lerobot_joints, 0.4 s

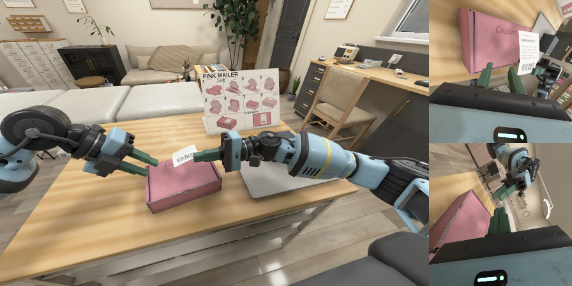R joints 92 50 -73 108 -22 32 15, 494 -43 164, 5 100 -2, 19 1 98, 0. L joints 101 43 -60 109 -82 74 -114, 501 94 152, 6 -63 -77, 6 -77 63, 34. Torso joints 366. Base. Head -14 41. Camera 211 -21 456, 74 -18 -65, -24 -97 0
{"right_j1.pos": 92.5, "right_j2.pos": 49.6, "right_j3.pos": -73.3, "right_j4.pos": 107.8, "right_j5.pos": -21.8, "right_j6.pos": 32.0, "right_j7.pos": 14.6, "right_grip.pos": 0, "left_j1.pos": 101.5, "left_j2.pos": 43.5, "left_j3.pos": -59.5, "left_j4.pos": 109.0, "left_j5.pos": -81.8, "left_j6.pos": 74.5, "left_j7.pos": -113.9, "left_grip.pos": 31, "t1.pos": 365.9, "forward.pos": 0.0, "left.pos": 0.0, "turn_left.pos": 0.0, "pan.pos": -14.0, "tilt.pos": 40.6}

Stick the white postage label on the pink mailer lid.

{"right_j1.pos": 88.1, "right_j2.pos": 49.4, "right_j3.pos": -72.7, "right_j4.pos": 107.6, "right_j5.pos": -22.0, "right_j6.pos": 30.7, "right_j7.pos": 11.3, "right_grip.pos": 0, "left_j1.pos": 103.8, "left_j2.pos": 41.2, "left_j3.pos": -61.4, "left_j4.pos": 108.6, "left_j5.pos": -84.6, "left_j6.pos": 76.4, "left_j7.pos": -111.3, "left_grip.pos": 31, "t1.pos": 365.9, "forward.pos": 0.0, "left.pos": -0.1, "turn_left.pos": 0.0, "pan.pos": -13.9, "tilt.pos": 40.5}
